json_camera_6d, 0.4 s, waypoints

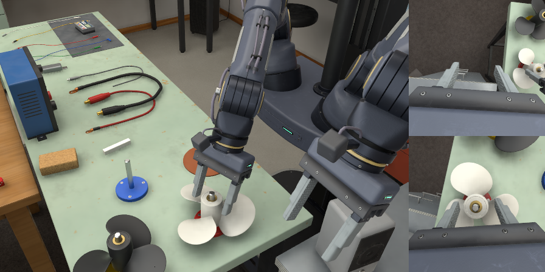R 15 131 780, -24 91 35, -77 -39 50, 68. L 148 132 524, -37 84 39, -51 -53 67, 68. Camera 657, 0 -79 -62
{"right": {"position": [0.015, 0.131, 0.780], "rotation": [-0.589, 0.149, -0.794, -0.773, -0.391, 0.500], "gripper": 0.068}, "left": {"position": [0.148, 0.132, 0.524], "rotation": [-0.776, -0.050, -0.628, -0.511, -0.533, 0.674], "gripper": 0.068}}

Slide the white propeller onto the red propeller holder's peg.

{"right": {"position": [0.017, 0.085, 0.747], "rotation": [-0.589, 0.149, -0.794, -0.773, -0.391, 0.500], "gripper": 0.068}, "left": {"position": [0.148, 0.132, 0.524], "rotation": [-0.776, -0.050, -0.628, -0.511, -0.533, 0.674], "gripper": 0.068}}
